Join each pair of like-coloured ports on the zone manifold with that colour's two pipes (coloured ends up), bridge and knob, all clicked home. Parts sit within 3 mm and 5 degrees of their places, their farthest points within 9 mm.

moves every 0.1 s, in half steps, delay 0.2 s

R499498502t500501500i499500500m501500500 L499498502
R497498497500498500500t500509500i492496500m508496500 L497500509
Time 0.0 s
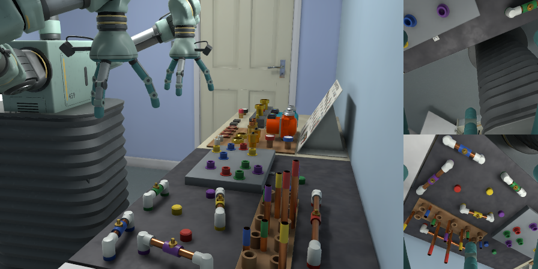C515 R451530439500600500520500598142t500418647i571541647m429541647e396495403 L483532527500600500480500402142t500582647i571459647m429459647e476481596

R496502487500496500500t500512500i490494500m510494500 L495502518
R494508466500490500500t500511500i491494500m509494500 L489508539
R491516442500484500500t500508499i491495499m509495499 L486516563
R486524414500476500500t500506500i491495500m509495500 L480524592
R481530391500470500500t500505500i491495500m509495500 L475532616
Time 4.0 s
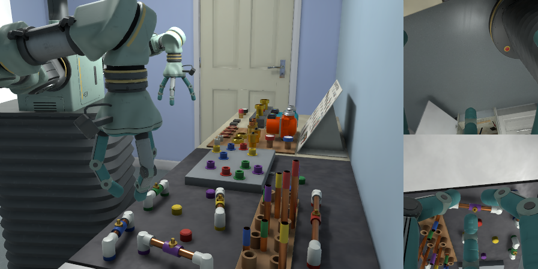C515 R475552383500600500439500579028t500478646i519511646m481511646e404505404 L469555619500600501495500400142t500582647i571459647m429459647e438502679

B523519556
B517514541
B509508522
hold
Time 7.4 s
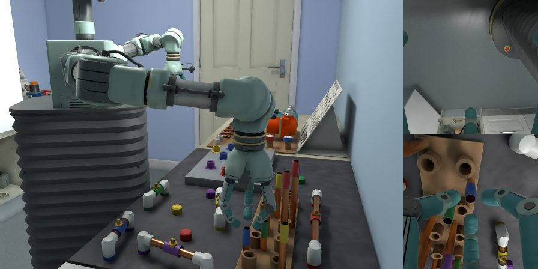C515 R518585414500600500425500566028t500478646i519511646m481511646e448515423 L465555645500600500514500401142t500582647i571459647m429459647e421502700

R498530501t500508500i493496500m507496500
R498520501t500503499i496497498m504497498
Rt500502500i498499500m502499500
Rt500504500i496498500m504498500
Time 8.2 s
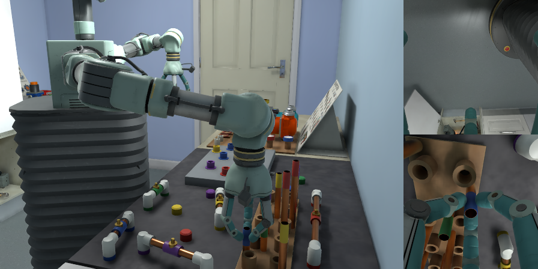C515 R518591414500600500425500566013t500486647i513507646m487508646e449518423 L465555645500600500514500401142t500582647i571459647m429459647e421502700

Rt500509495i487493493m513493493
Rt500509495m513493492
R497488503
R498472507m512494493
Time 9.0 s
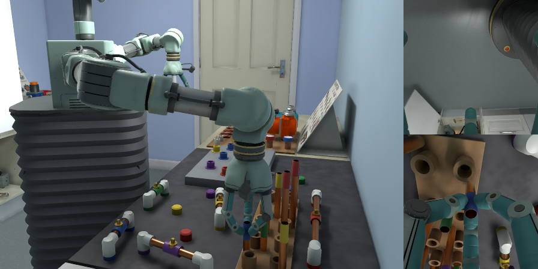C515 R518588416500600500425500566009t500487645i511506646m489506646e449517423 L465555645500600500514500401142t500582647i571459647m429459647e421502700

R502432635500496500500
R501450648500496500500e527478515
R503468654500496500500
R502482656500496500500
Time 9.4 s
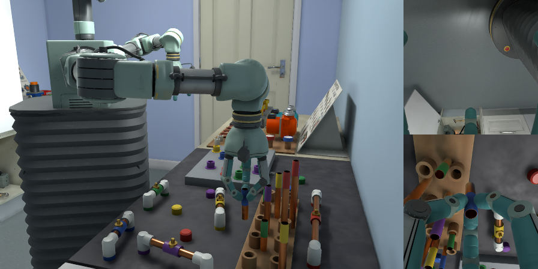C515 R518577430500600500424500565009t500487645i511506646m489506645e448514423 L465555645500600500514500401142t500582647i571459647m429459647e421502700

R502490658501496502500
R502494658502496501500
R502498656502496501500
R502498656502496499500
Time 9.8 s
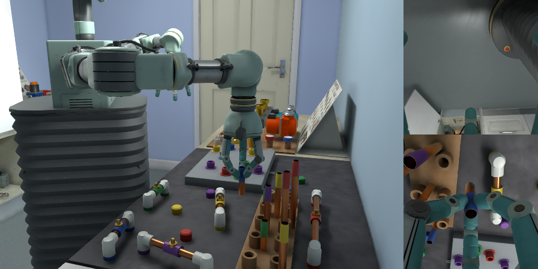C515 R519573454500600499422501563009t500487645i511506646m489506645e454511426 L465555645500600500514500401142t500582647i571459647m429459647e422502700

R502498658500496500500
R502498658500494500500
R502498658i488493493e590492581
R502500656502494499500
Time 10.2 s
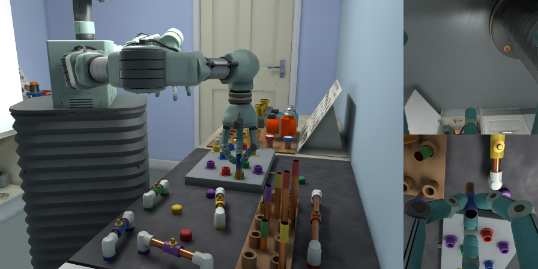C515 R520573481500600499421500561009t500487645i511506646m489506645e466511433 L465555645500600500514500401142t500582647i571459647m429459647e421502700

R502500656
R504500656502496499500
R504500658500496500500
R504500656500496500500
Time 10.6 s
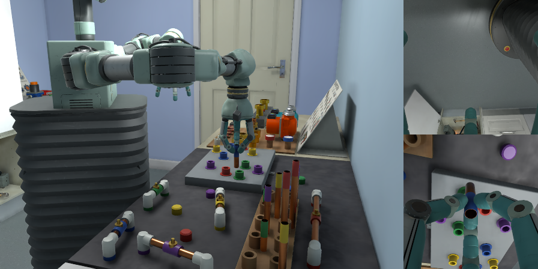C515 R521574506500600500419500559009t500487645i511506646m489506645e479510446 L465555645500600500514500401142t500582647i571459647m429459647e421502700

R502500656500496500500
R502500656502496499500
R502500656502494499500
R504502656
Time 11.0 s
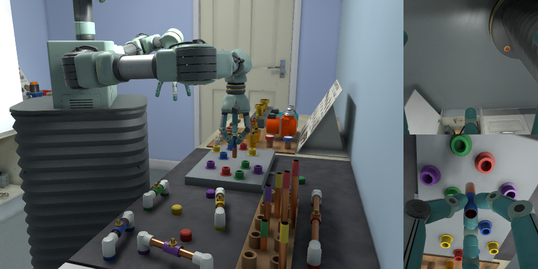C515 R522574530500600499418500557009t500487645i511506646m489506645e491510464 L465555645500600500514500401142t500582647i571459647m429459647e421502700

R504502656502494499500
R504502656
R501504654502496499500
R503504654500496500500
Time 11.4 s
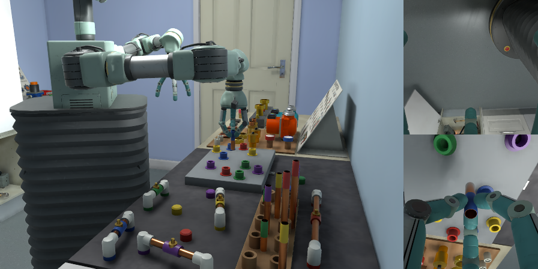C515 R523575555499600500416500555009t500487645i511506646m489506645e499511485 L465555645500600500514500401142t500582647i571459647m429459647e421502700

R502506644
R502506629499496498500
R500506602501496498500
R499506573
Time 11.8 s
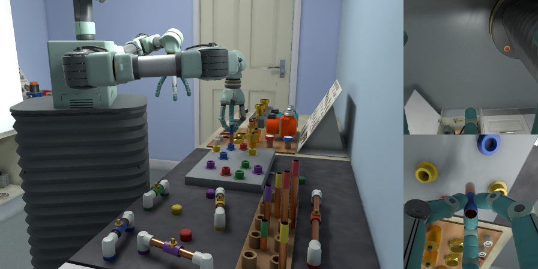C515 R524576579499600499415500553009t500487645i511506646m489506645e502512509 L465555645500600500514500401142t500582647i571459647m429459647e421502700

R499504544
hold
hold
hold
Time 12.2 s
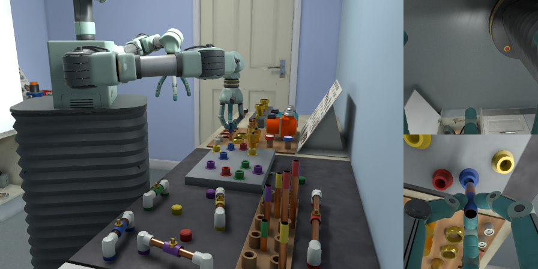C515 R524577591500600499415500552009t500487645i511506646m489506645e500513524 L465555645500600500514500401142t500582647i571459647m429459647e422502700

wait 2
Rt500508497i488493492m511494494
R498498494
R500500492
hold
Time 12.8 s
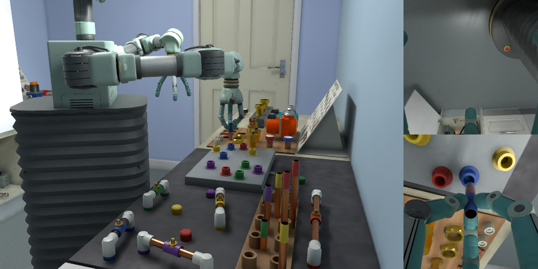C515 R524577591500600500415500552009t500487645i511506646m489506645e500514525 L465555645500600500514500401142t500582647i571459647m429459647e422502700

hold
hold
hold
R498504499499500498500
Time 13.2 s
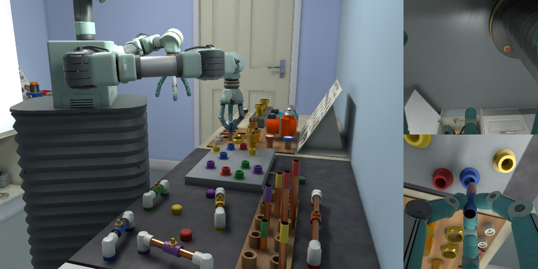C515 R524578591500600500415500552009t500487646i511506645m489506645e500514524 L465555645500600500514500401142t500582647i571459647m429459647e422502700

R499512498498500494500
R499518498
R499518498
R499518498
R499516496
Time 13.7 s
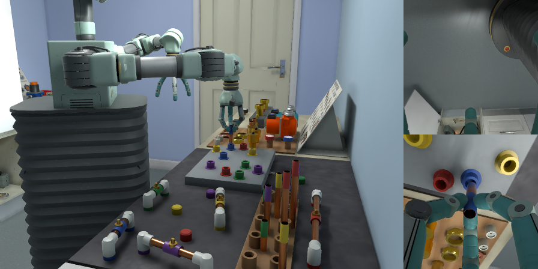C515 R524580591502600499415502552009t500487646i511506645m489506645e500515525 L465555645500600500514500401142t500582647i571459647m429459647e422502700

R499512496
hold
hold
hold
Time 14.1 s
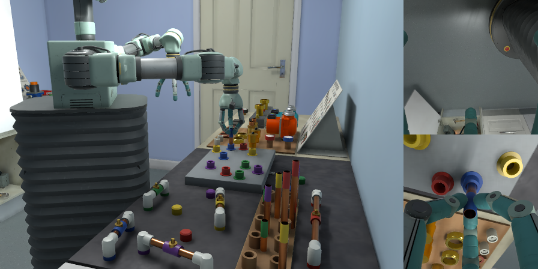C515 R524582591502600499415503552009t500487646i511506645m489506645e500516525 L465555645500600500514500401142t500582647i571459647m429459647e422502700

hold
R498510499t500514492i482489488m518490489
R498522499t500519489i477486483m523487484
R498532499t500519488i477486482m524487483
R499534498t500519488i476486481
R499532496m524486482
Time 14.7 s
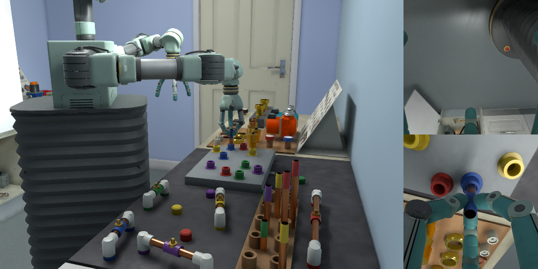C515 R524583591502600499415503552009t500487646i511506645m489506645e500518525 L465555645500600500514500401142t500582647i571459647m429459647e422502700

R497538497t500521487i474484479m526485480
R496538495t500524485i471483477m530483476
Rt500525484i470483476m530483475
R498524494m530483475
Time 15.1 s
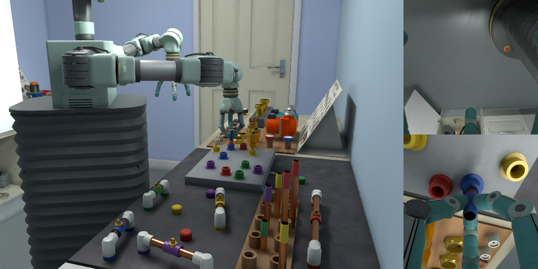C515 R524586591503600500415503552008t500488645i510505644m489506644e500519525 L464554645500600500514500401142t500582647i571459647m429459647e422502700

R499512496
R497500497
R497490497
R497490497
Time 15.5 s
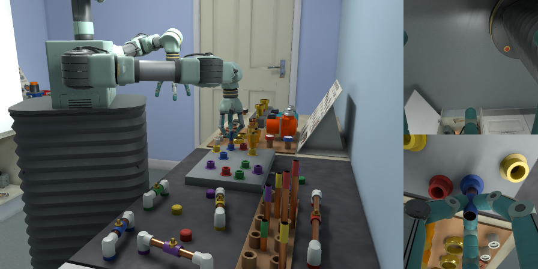C515 R524586591503600499415503552007t500488644i510506644m490506644e500520525 L464555645500600500514500401142t500582647i571459647m429459647e422502700

R497490497
hold
hold
hold
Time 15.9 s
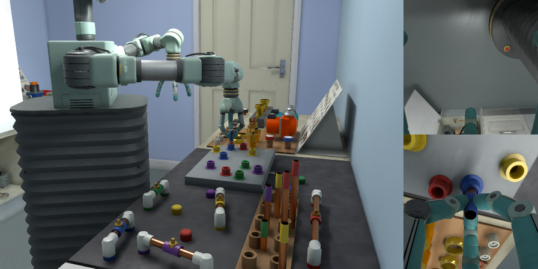C515 R524586591502600499415502552008t500488645i510506644m490506645e500519525 L465555645500600500514500401142t500582647i571459647m429459647e422502700

hold
Rt500513493i483490489m517490489
R498494499t500500499i499500500m501500500
Rt500499500i501501500m499501500
R499494496t500498500i502501500m498501500
R499480496t500497499i502501499m498501499
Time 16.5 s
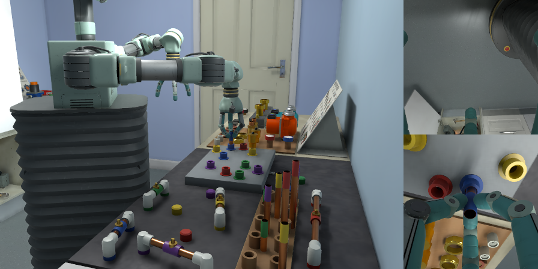C515 R524586591502600499415503552011t500486645i511506646m488506646e500519525 L465555645500600500514500401142t500582647i571459647m429459647e421502700

R498462494i502501499m498501499
R500434479t500498500
R503416455t500498500i503502500m497502500
R508416418500498500500t500497501i503502501m497502501
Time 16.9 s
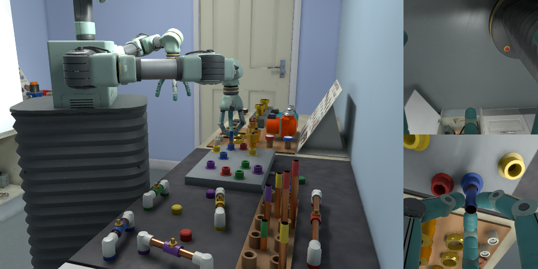C515 R525583591503600499415503552016t500483644i514508645m486508645e500517525 L465555645500600500514500401142t500582647i571459647m429459647e421502700

R514430387t500496501i504502501m496502501
R517450363501498502500i503502501m497502501
R518464352501498502500t500498501i502501501
R517478349501498502500m499501501
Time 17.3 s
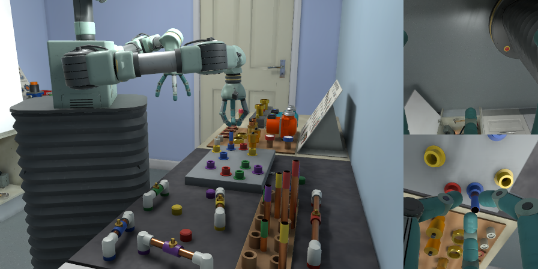C515 R526571579503600499414503551023t500480645i517510645m483510645e501509515 L465555645500600500514500401142t500582647i571459647m429459647e422502700

R518484348501496502500t500499501i501501501
R518492348
R518496346
R518498346498498501500
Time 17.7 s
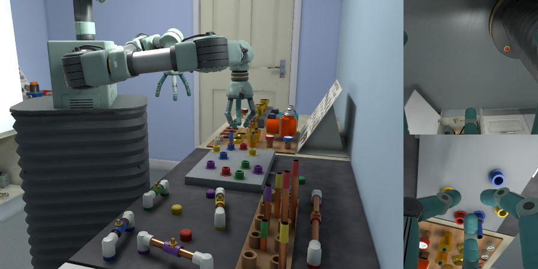C515 R529567556502600500413502550027t500478646i519511646m481511646e500505494 L465555645500600500514500401142t500582647i571459647m429459647e421502700

R518498346498496501500
R518498346
R518500346501496502500
R520500347
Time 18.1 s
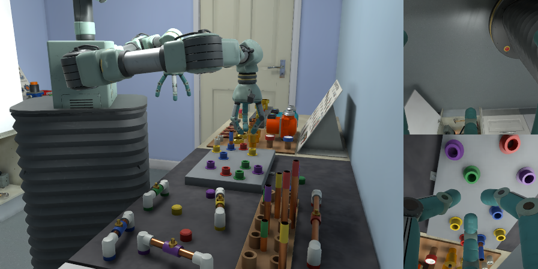C515 R533567532502600499413502549028t500478647i519511647m481511647e495505474 L465555645500600500514500401142t500582647i571459647m429459647e421502700

R520502347
R520502347500498500500
R518502348500496500500
R518504348
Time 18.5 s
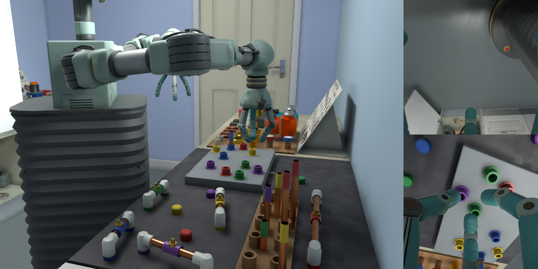C515 R536568508501600500412501547028t500478647i519511647m481511647e488505459 L465555645500600500514500401142t500582647i571459647m429459647e421502700

R518504348
R518506348498498501500
R518506352498498501500
R516508366
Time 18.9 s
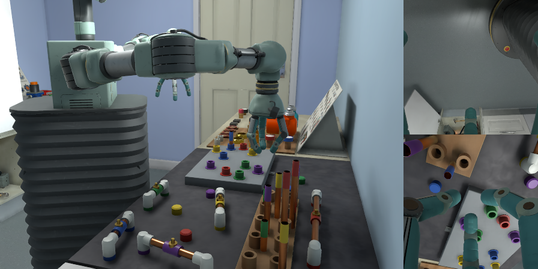C515 R539569485501600500411500546028t500478647i519511647m481511647e480505448 L465555645500600500514500401142t500582647i571459647m429459647e421502700

R513510383500498500500
R509510414500498500500
R505510440
R503506468
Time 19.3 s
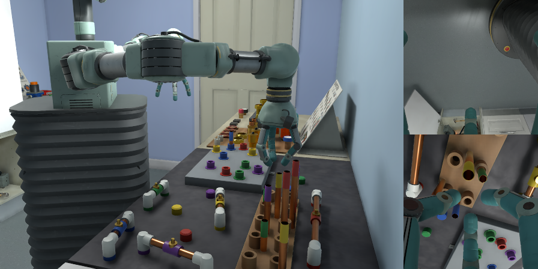C515 R542570464500600500411500545028t500478647i519511647m481511647e475507442 L465555645500600500514500401142t500582647i571459647m429459647e421502700

hold
hold
hold
hold
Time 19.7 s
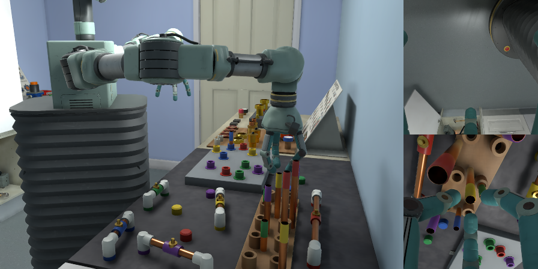C515 R543572458500600500410500545028t500478647i519511647m481511647e474508441 L465555645500600500514500401142t500582647i571459647m429459647e421502700

hold
hold
R497496505
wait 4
R498510501
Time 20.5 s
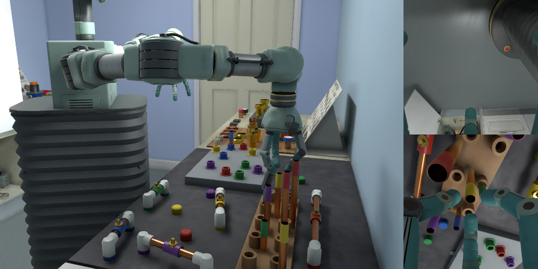C515 R543572459500600500411500545028t500478647i519511647m481511647e474508441 L465555645500600500514500401142t500582647i571459647m429459647e421502700

R498524501
R498536501
R498538501t500504500i496498500m503498500
R498530501t500505500i496497500m504498500
R496520501t500505500i495497500m504498500
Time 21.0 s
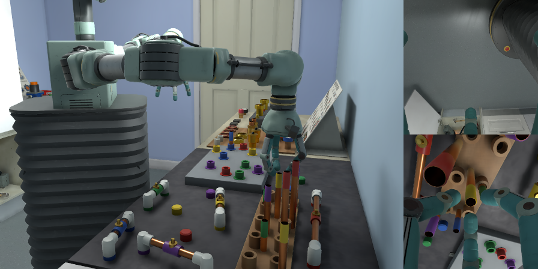C515 R543574459500600500410500545028t500478647i519511647m481511647e474509441 L465555645500600500514500401142t500582647i571459647m429459647e421502700

Rt500505500i495497500m504498500
Rt500505500i495497500m504497500
R498498501t500504500m504497500
Rt500504499i495497498m505497498
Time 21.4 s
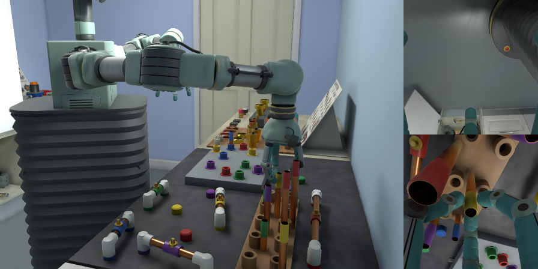C515 R543579459500600500411500545017t500484647i514508647m485509647e475511441 L465555645500600500514500401142t500582647i571459647m429459647e421502700

Rt500507496i490494494m509495495
Rt500510494i487492491m512493492
Rt500509495i489493493m511494494
Rt500509495i488493493m512494493
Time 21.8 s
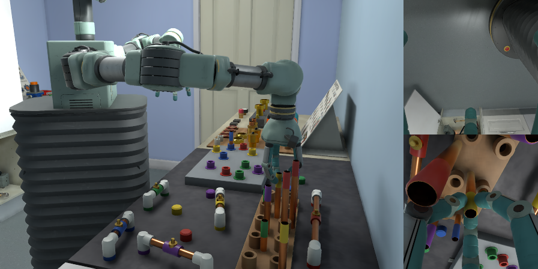C515 R543579459500600500411500545011t500487647i511507647m488507646e475511441 L465555645500600500514500401142t500582647i571459647m429459647e421502700

R496488501t500510495
R496474501
R498444501
R499410502
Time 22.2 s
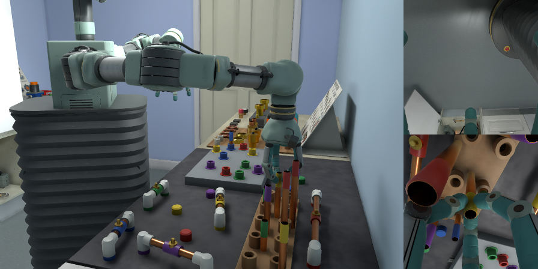C515 R543579459500600500411500545009t500487646i511506646m488506646e475511441 L465555645500600500514500401142t500582647i571459647m429459647e421502700

R499392523
R498396563
R496418604
R497442633
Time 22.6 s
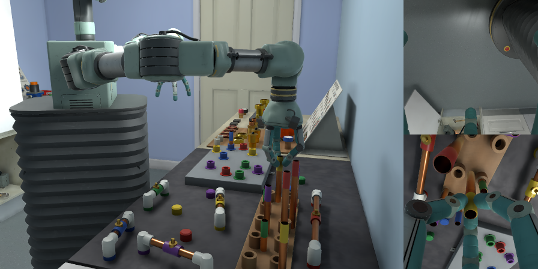C515 R543569459500600500411500545009t500487646i511506646m488506646e474506442 L465555645500600500514500401142t500582647i571459647m429459647e421502700

R496462645
R497476649
R496486652
R496492652
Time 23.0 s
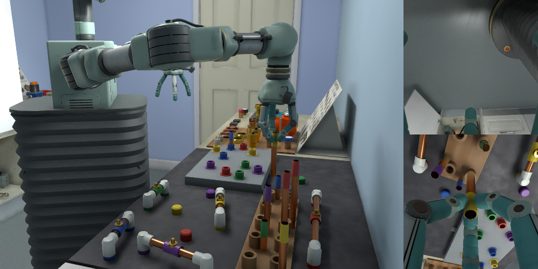C515 R543557480500600500410500545009t500487646i511506646m488506646e478500447 L465555645500600500514500401142t500582647i571459647m429459647e421502700

R496496652
R496500652
R496500652
R496502652
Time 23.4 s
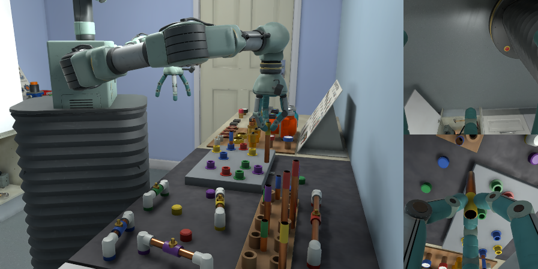C515 R543556503500600500411500545009t500487646i511506646m488506646e486499458 L465555645500600500514500401142t500582647i571459647m429459647e421502700

R498504651
R498506651
R497508649
R495510650
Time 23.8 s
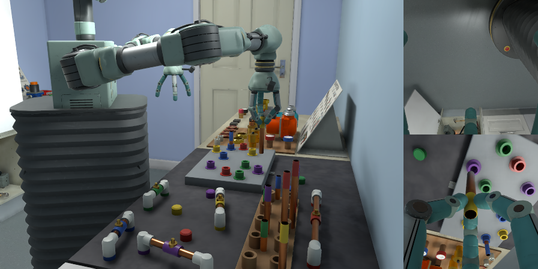C515 R543557527500600500411500545009t500487646i511506646m488506646e494499473 L465555645500600500514500401142t500582647i571459647m429459647e421502700

R495512650
R495514648
R496518639
R497522622
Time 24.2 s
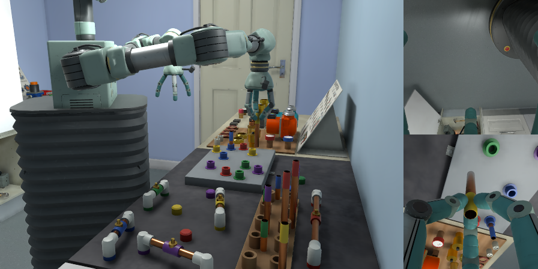C515 R543559551500600500410500545009t500487646i511506646m488506646e499500492 L465555645500600500514500401142t500582647i571459647m429459647e421502700

R498524595
R496524564
R496518535
R498510515
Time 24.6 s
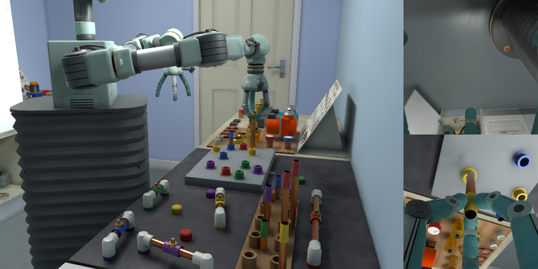C515 R543563570500600500410500545009t500487646i511506646m488506646e501503511 L465555646500600500514500401142t500582647i571459647m429459647e421502700

hold
hold
hold
hold
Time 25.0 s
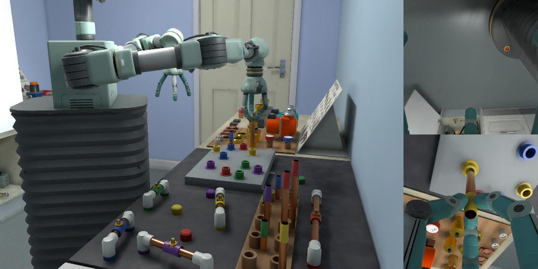C515 R543565573500600500411500545009t500487646i511506646m488506646e501505516 L465555645500600500514500401142t500582647i571459647m429459647e422502700

hold
hold
R496498493
Ri489492493m512493493
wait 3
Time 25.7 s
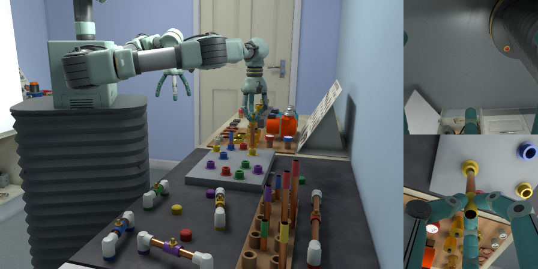C515 R543565573500600500411500545009t500487646i511506646m489506646e501505516 L465555645500600500514500401142t500582647i571459647m429459647e421502700

R498506499
R498514501
R500518500
R500518500
R499518498
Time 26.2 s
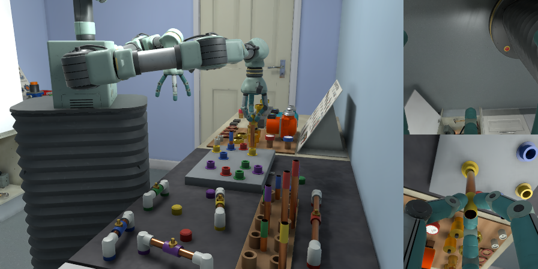C515 R543566573500600500411500545009t500487646i511506646m489506646e501506515 L465555645500600500514500401142t500582647i571459647m429459647e421502700

R497518497
R497512497
hold
hold
